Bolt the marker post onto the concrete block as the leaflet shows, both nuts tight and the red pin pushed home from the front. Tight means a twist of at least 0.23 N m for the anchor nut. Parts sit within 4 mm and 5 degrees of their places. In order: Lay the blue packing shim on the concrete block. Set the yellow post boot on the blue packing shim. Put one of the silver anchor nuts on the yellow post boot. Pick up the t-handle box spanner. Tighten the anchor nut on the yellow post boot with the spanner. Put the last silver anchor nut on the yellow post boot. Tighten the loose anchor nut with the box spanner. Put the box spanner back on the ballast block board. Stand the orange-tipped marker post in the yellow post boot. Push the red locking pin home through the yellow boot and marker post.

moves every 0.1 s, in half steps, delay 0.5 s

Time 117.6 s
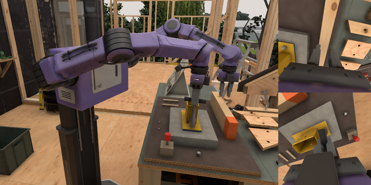C520 R562580435500600500443500418017e485516402 L615588482500600500598500483027e548506524

R498484499500464500500
R500490500500424500500
R500494500500390500500e507522478
R500496500500370500500
R500498500500362500500
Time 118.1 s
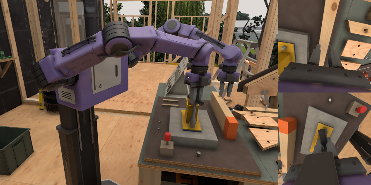C520 R562578435500600500407500463017e484512405 L615588482500600499598500483027e547506524

R498498499500362500500e509532476
R498498499500360500500
R498498499500360500500
R500498500500360500500e508534483
R500498500500362500500
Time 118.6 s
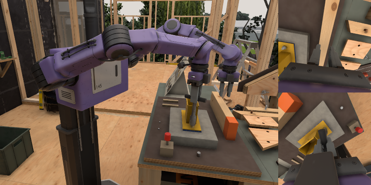C520 R562577435500600500455500411017e485516401 L615588482500600499598500483027e548506524

R499498502498362499500
R499500502498360499500e507534488
R499498502498360499500
R498500499499360502500
R498498499499360502500e507536495
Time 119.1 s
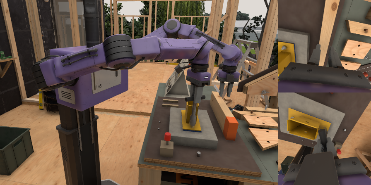C520 R562577435500600500552500414017e487523397 L615588482500600499598500483027e547506524

R498498499500360500500
R500498500500360500500
R500498500500362500500e504538498
R499498502500362500500
R499498502500360500500
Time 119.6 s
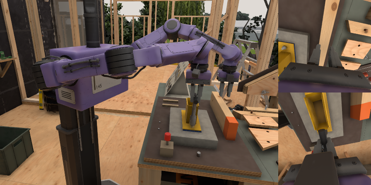C520 R562577435500600500600500498017e488529395 L615588482500600499598500483027e548506524

R500498500500360500500e503532502
R500498500500360500500
R498498499500360500500e505540509
R497500500500360500500
R497500500500360500500e502524504
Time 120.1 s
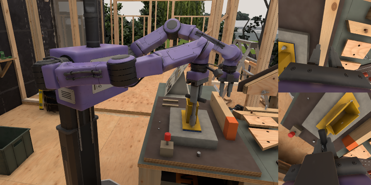C520 R562577435500600500556500583017e489537395 L615588482500600499598500483027e548506524

R500498500500362500500
R500498500500382500500
R499498502500422500500
hold
hold
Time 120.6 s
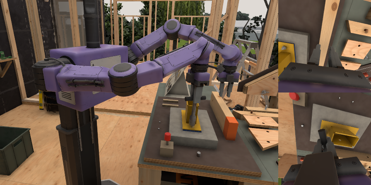C520 R562577435500600500459500591017e490544396 L615588482500600500598500483027e547506524

hold
hold
R498498499
hold
R498498496
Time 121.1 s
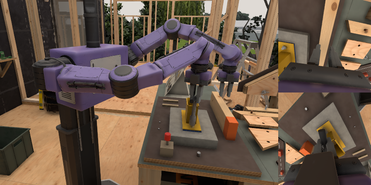C520 R562577435500600500418500557017e490545397 L615588482500600499598500483027e548506524

R498502496
R498506499
R498512499
R500512500500502500500
R500508500500516500500
R499504502500538500500
R499500502500576500500e500488497
R499498502500608500500
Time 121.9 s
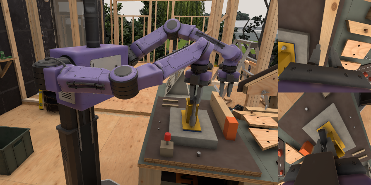C520 R562578434500600500418500557017e490546396 L615588482500600499598500483027e548506524

R499498502500628500500
R500498500500636500500e498468496
R500496500500638500500
R498496499500640500500e497468495
R498496499500640500500
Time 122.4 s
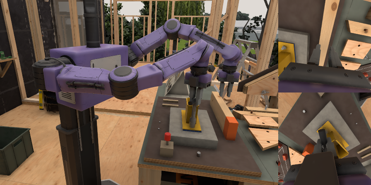C520 R562580435500600500436500577017e490544396 L615588482500600500598500483027e547506524

R497498500500640500500e494470495
R497498500500640500500
R497498500500640500500
R500496500500640500500e495466506
R500496500500640500500
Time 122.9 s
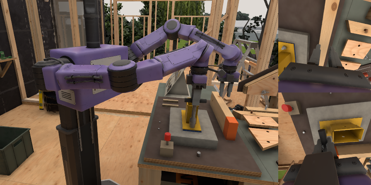C520 R562580435500600500528500596017e489537394 L615588482500600499598500483027e548506524

R500496500500640500500
R497496500500640500500e494466508
R497496500500640500500
R497498500500640500500
R498498499500640500500e494468513
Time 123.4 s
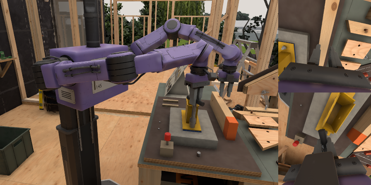C520 R562580435500600500596500527017e488531395 L615588482500600500598500483027e548506524

R498498499500640500500
R500498500500640500500
R500496500500640500500e492470519
R498496499500642500500
R497496500500640500500
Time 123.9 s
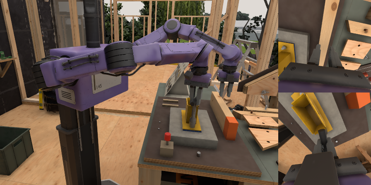C520 R562580435500600500574500433017e487523397 L615588482500600500598500483027e548506524

R497496500500640500500e491472521
R497496500498640499500
R497496500500640500500
R500496500500628500500e493478525
R500492500
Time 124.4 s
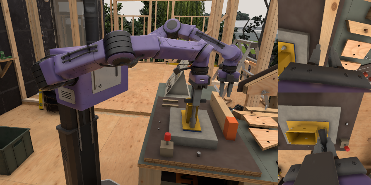C520 R562580435500600500483500402017e485517401 L615588482500600500598500483027e548506524

R500488500498530499500
R498484499498492499500
R498486499500452500500
R498490499500414500500
R500496500500382500500e505524474
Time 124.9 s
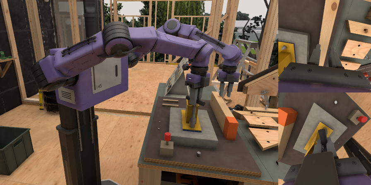C520 R562580435500600500409500459017e484512406 L615588482500600499598500483027e548506524

R499498502500368500500
R500498500500362500500
R498498499500362500500e510530475
R498498499500360500500
R498498499500360500500
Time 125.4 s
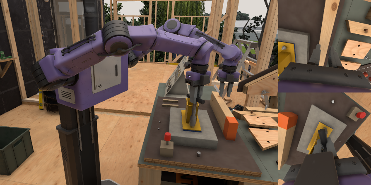C520 R562578435500600500421500439017e484513404 L615588482500600499598500483027e548506524

R499498502499360502500e508534483
R499498502499362502500
R499498502500362500500
R500498500500360500500e506534487
R500500500500360500500
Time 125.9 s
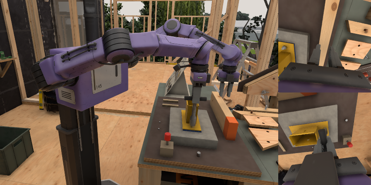C520 R562578435500600500507500400017e486519399 L615588482500600499598500483027e547506524

R500500500500360500500
R500498500500360500500e506538492
R497498500500360500500
R497498500500360500500
R498498499500362500500e504536495
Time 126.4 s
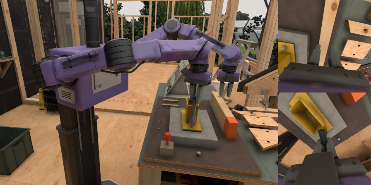C520 R562577435500600500588500453017e487526396 L615588482500600499598500483027e548506524

R500498500500362500500
R500498500500360500500
R499498502500360500500e505532504
R499498502500360500500
R499498502500360500500e502540507
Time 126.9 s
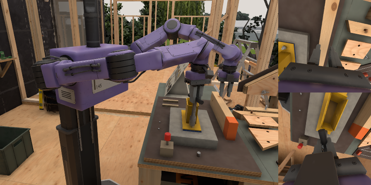C520 R562578435500600500587500550017e489533395 L615588482500600499598500483027e548506524

R500498500500360500500
R500498500500360500500
R500498500500362500500e504530508
R498498499500394500500
R497500500500436500500
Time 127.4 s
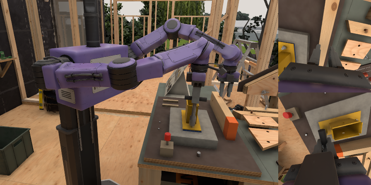C520 R562578435500600500505500600017e490540395 L615588482500600499598500483027e548506524

hold
R499498502
hold
hold
hold
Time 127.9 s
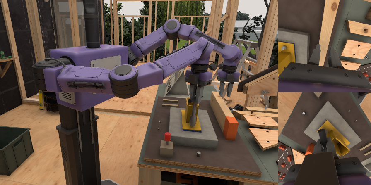C520 R562578435500600500423500564017e490546397 L615588482500600499598500483027e547506524

hold
R498500499
R498504499
R498508499
R499512502
R499510502500506500500
R500506500500520500500
R500502500500548500500e498498499
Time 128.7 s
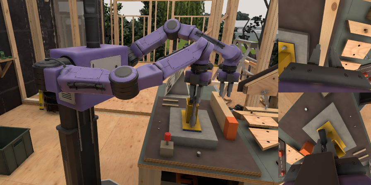C520 R562578435500600500419500559017e490546397 L615588482500600499598500483027e547506524

R500498500500584500500
R499498502500612500500
R499498502500630500500e496472492
R500498500501634498500
R500498500500636500500
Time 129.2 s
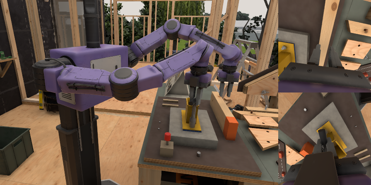C520 R562580435500600500423500564017e490547397 L615588482500600499598500483027e547506524

R500498500500636500500e493468492
R499496502500638500500
R497496500500638500500e495468496
R497496500500636500500
R498498499500636500500e494468501
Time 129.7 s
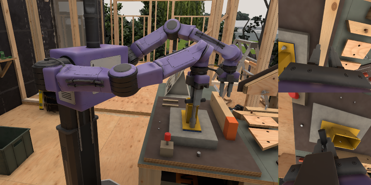C520 R562580435500600500495500600017e489541395 L615588482500600500598500483027e547506524

R498496499500636500500
R498496499500638500500e495468503
R497496500500638500500
R497498500500638500500e495470506
R499498502500636500500
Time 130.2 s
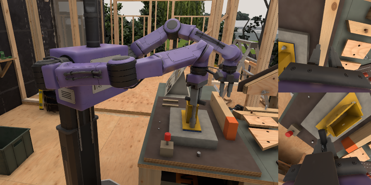C520 R562580435500600500580500560017e489534394 L615588482500600500598500483027e547506524

R499498502500636500500
R500496500500636500500e494468513
R498496499500636500500
R498496499500638500500
R497496500500638500500e493472515
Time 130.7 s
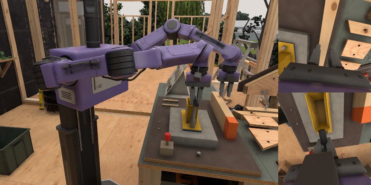C520 R562580435500600500594500465017e487527395 L615588482500600499598500483027e547506524

R497496500500638500500
R497496500500620500500
R498498499500588500500
R497498500500558500500
R497498500500540500500
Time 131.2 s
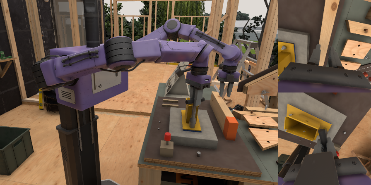C520 R562580435500600500523500403017e486520398 L615588482500600500598500483027e548506524

R498498499500532500500
R500498500502530501500
R500498500500530500500
R499498502500530500500
R497496500500530500500e499496502
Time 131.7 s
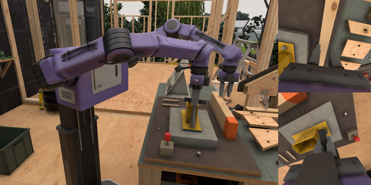C520 R562580435500600500454500411017e485516401 L615588482500600499598500483027e548506524

R497496500500530500500
R498496499500530500500
R497496500500530500500
R499496502500530500500
R499496502500530500500
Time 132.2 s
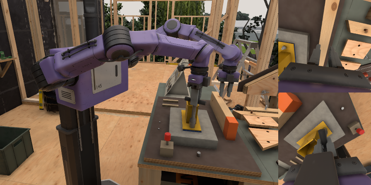C520 R562580435500600500436500423017e485515403 L615588482500600499598500483027e548506524

R499496502500528500500
R497496500500524500500
R497496500500518500500
R499498502500496500500
R499498502500492500500
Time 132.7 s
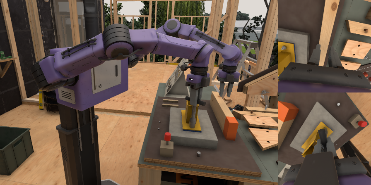C520 R562580435500600500421500438017e485514404 L615588482500600499598500483027e548506524

hold
hold
hold
R498478499
R498462499500498500500
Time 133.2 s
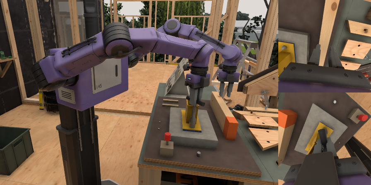C520 R562580435500600500416500446017e484513404 L615588482500600500598500483027e548506524

R498452499500482500500
R498456499500460500500
R498462499500436500500
R499470494500416500500e502510481
R500478484500398500500e504518472
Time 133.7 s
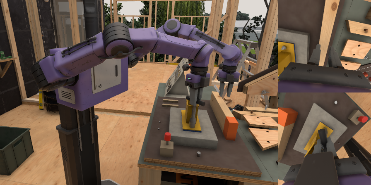C520 R562579435500600500417500444017e484513404 L615588482500600499598500483027e548506524

R500488474500384500500e504524462
R498498463500376500500e502526458
R497506459500372500500e502528453
R497512455500370500500e500532452
R497516452500368500500e500536452
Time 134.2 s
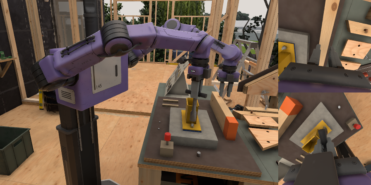C520 R562571434500600500444500417017e484513402 L615588482500600499598500483027e548506524

R497518452500368500500e499540453
R496518451500370500500e499542456
R496516451500370500500e495542458
R497516452500370500500e496542463
R497516452500368500500e496544466
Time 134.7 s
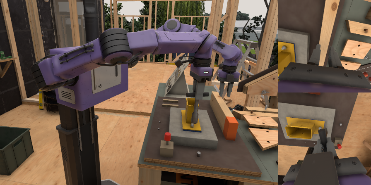C520 R562571427500600500529500404017e484519393 L615588482500600499598500483027e548506524

R498518450498368499500e493544467
R498518450498368499500e494546469
R497518452498370499500e494546472
R497520455500370500500e493546477
R497522459500374500500e493546479
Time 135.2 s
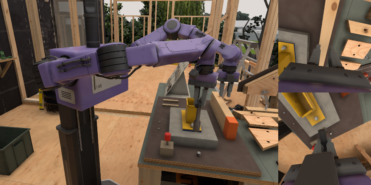C520 R561575416500600501595500468017e483528384 L615588482500600499598500483027e548506524

R498524468500382500500e492544484
R497524478500394500500e497540490
R500524487500410500500e498536496
R499522494500428500500
R498526499500450500500
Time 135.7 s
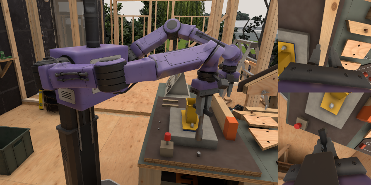C520 R561580406500600500582500558017e482538378 L615588482500600499598500483027e548506524

R499528502500470500500
R500520500
hold
hold
hold
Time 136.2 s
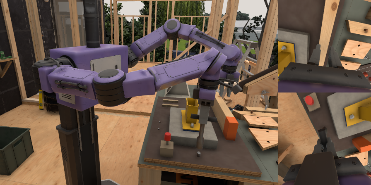C520 R561585402500600501527500596017e482545377 L615588482500600499598500483027e548506524

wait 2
R500500500
R500504500500498500500
R500508500
R500512500
R498514499
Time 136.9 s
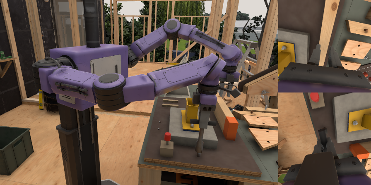C520 R561588402500600501518500598017e482547377 L615588482500600499598500483027e548506524

R498514499
R498512499
R499512502
R499512502
R499512502
R500512500
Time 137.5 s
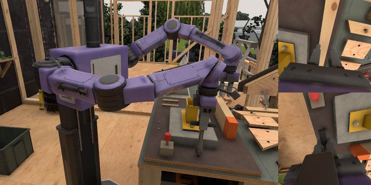C520 R561591402500600501517500599017e482548377 L615588482500600499598500483027e548506524

R498510499
hold
hold
hold
R500502500500500500500
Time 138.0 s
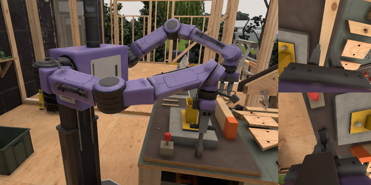C520 R561594402500600501517500599017e481549377 L615588482500600499598500483027e548506524

R500498500
hold
hold
hold
hold
hold
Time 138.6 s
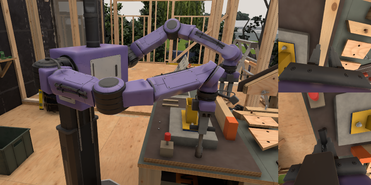C520 R561594402500600501517499599017e481550377 L615588482500600499598500483027e548506524

R500500500500500500527 L500500500500500500539
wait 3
R500498500 L500502500
R500484500 L497518500
R497466500 L499536502
R489442501 L499550502
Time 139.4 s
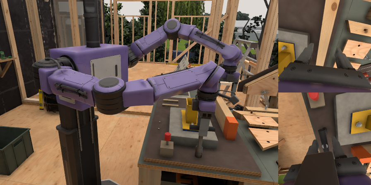C520 R561594402500600501517499599044e481549377 L615588482500600499598500483066e548506524

R473432505 L500550500
R440450509e469478452 L497536500
R406482513500502500500e446498429 L497518500
R382510514
R374528515
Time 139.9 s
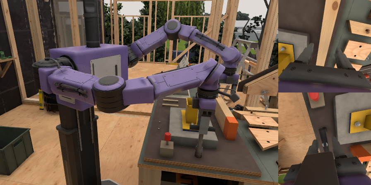C520 R560590402500600500517500599044e481547376 L615593482500600500598500483066e549507523

R385542516
R404554516e443530453
R437556512500500503500
R468550505
R489534501
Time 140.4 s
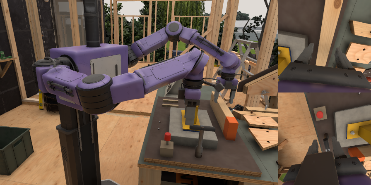C520 R543586405501600500518500598044e471545363 L615597482500600500598500483066e550509523

hold
hold
hold
hold
R500512500 L500516500e501514498
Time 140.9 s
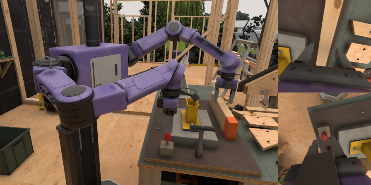C520 R530596407501600500518500598044e463550357 L615597482500600500598500483066e550508523

R500522500 L501536498e505522497
R500534500 L500558500
R500538500 L501570498
R500538500 L497576500
R498530499 L498574499
R500518500 L498560499
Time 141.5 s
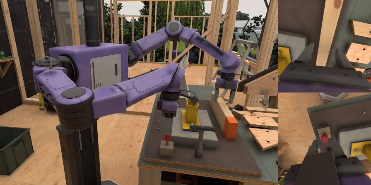C520 R530597407500600500518500598044e463552357 L615599482500600499598500483066e550510523

R500508500 L500546500
L500528500
hold
hold
hold
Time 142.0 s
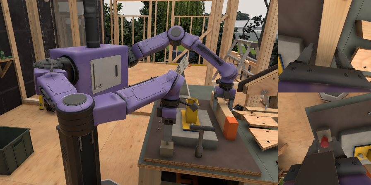C520 R530604407500600500518500598044e462556357 L615613482500600500598500483066e553517520

R498500499500500500460 L500498500500500500460
R500500500500500500460 L500498500500500500460
R500500500500500500461 L500498500500500500460
R500500500 L500500500500500500490
R500498500 L500496500500500500490
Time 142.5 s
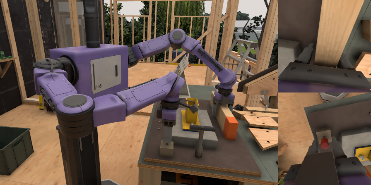C520 R530605407500600500518500598044e462556357 L615618482500600499598500483066e554519519

R500482500 L500480500497500500490
R500464500e501486498 L500458497492500501500
R500438500500500497500 L499420494480500502500
R499424502497500490500 L496388492468500505500
R503424510494500475500 L495362491459500506500
R510436520492500458500 L495354491455500508500
